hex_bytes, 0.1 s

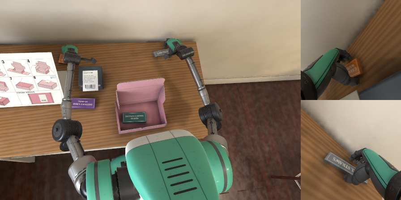R 243 1085 687, -5 99 14, -31 -15 94, 50, tips 15 15 124, 21 80 125, 4 80 126, -13 81 122, -27 83 109. L -304 1083 589, -31 95 -2, 9 1 -100, 73, tips 15 -4 125, 21 -91 126, 4 -93 126, -12 -93 122, -28 -94 107. Base. Camera 1105, 12 94 32, 99 -13 0

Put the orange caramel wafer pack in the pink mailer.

80080080080080080073C8008008008008008008008008008008008008008008008008008008008008004C880180D803800800800800800800800800800800800800800800800
